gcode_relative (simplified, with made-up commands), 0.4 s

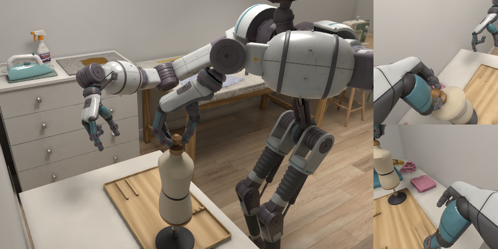R 788 -38 207, -35 35 -87, 70 71 0, 60, tips 21 3 153, 22 112 154, 9 55 93. L 675 329 389, -1 -1 -100, -96 28 0, 21, tips 22 -37 153, 34 -78 155, 9 -79 154. Camera 976 1015 833, -38 -79 -48, -91 42 3

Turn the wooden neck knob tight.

T1 G91 G1 X0.0 Y-0.2 Z0.0 A0.0 B0.0 C0.0 S60.1
T2 G91 G1 X1.0 Y1.4 Z0.0 A0.1 B-0.4 C-31.4 S5.6
